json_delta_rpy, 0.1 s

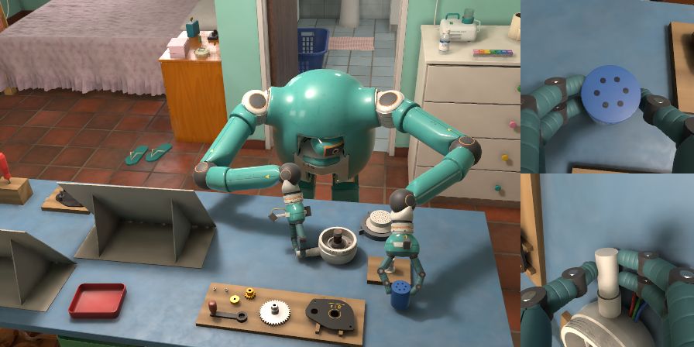R 577 -35 28, 58 19 -80, -76 -24 -61, 15, tips 0 -16 144, 12 16 145, -12 17 145. L 737 245 62, 71 0 -70, 0 -100 0, 43, tips 0 33 145, 12 -26 146, -12 -27 146. Base. Camera 1775 84 1155, -81 -15 -57, -14 99 -6

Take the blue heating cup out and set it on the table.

{"right": {"grip": 0.00}, "left": {"position": {"x": 0.2, "y": 0.0, "z": -2.6}, "grip": 0.22}}
